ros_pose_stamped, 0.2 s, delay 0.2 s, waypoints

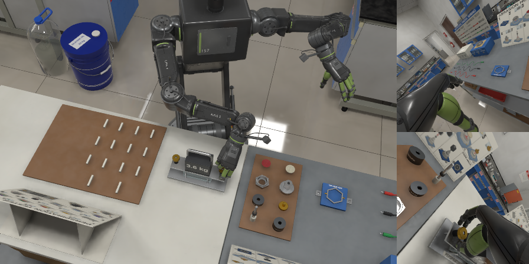R 597 -33 99, -11 -25 -96, 92 -38 0, 34, tips 10 21 124, 26 68 125, 7 71 125, -10 42 57, -22 41 52. L 400 422 269, 22 13 -97, -83 -49 -26, 96, tips 15 12 123, 21 -106 124, 4 -106 125, -13 -107 122, -28 -104 102. Base. Camera 1348 -260 1510, -55 9 -83, 13 99 2
right_pose: {position: {x: 0.5973, y: -0.0328, z: 0.0993}, orientation: {x: 0.823, y: 0.551, z: -0.116, w: 0.076}}
right_gripper: {position: 0.0337}
right_thumb: {thumb_x: 0.0095, thumb_y: 0.0207, thumb_z: 0.1237}
right_index: {index_x: 0.0261, index_y: 0.0679, index_z: 0.1248}
right_middle: {middle_x: 0.0075, middle_y: 0.0710, middle_z: 0.1254}
right_ring: {ring_x: -0.0099, ring_y: 0.0424, ring_z: 0.0569}
right_little: {little_x: -0.0219, little_y: 0.0411, little_z: 0.0519}
left_pose: {position: {x: 0.4000, y: 0.4219, z: 0.2692}, orientation: {x: -0.862, y: 0.491, z: -0.064, w: 0.112}}
left_gripper: {position: 0.0960}
left_thumb: {thumb_x: 0.0150, thumb_y: 0.0120, thumb_z: 0.1231}
left_index: {index_x: 0.0211, index_y: -0.1057, index_z: 0.1242}
left_middle: {middle_x: 0.0040, middle_y: -0.1062, middle_z: 0.1253}
left_ring: {ring_x: -0.0125, ring_y: -0.1069, ring_z: 0.1215}
left_little: {little_x: -0.0281, little_y: -0.1044, little_z: 0.1022}
base: {forward: 0.0000, left: 0.0000, turn_left: 0.000}

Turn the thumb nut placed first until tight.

right_pose: {position: {x: 0.5978, y: -0.0338, z: 0.0986}, orientation: {x: 0.805, y: 0.577, z: -0.114, w: 0.080}}
right_gripper: {position: 0.0366}
right_thumb: {thumb_x: 0.0140, thumb_y: 0.0205, thumb_z: 0.1239}
right_index: {index_x: 0.0247, index_y: 0.0719, index_z: 0.1251}
right_middle: {middle_x: 0.0068, middle_y: 0.0725, middle_z: 0.1253}
right_ring: {ring_x: -0.0099, ring_y: 0.0414, ring_z: 0.0641}
right_little: {little_x: -0.0210, little_y: 0.0393, little_z: 0.0579}
left_pose: {position: {x: 0.3994, y: 0.4209, z: 0.2700}, orientation: {x: -0.861, y: 0.491, z: -0.064, w: 0.112}}
base: {forward: 0.0000, left: -0.0001, turn_left: 0.000}
